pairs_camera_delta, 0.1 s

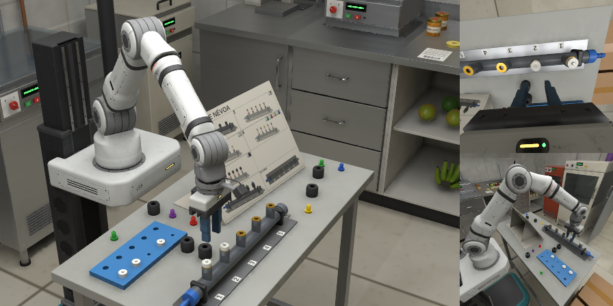R -44 190 1531, 0 89 46, -53 39 -75, 34. Camera 987, -1 -89 -46

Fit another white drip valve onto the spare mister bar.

position x=-45 y=+0 z=+36 rotation rx=+0.1 ry=+0.0 rz=+0.1
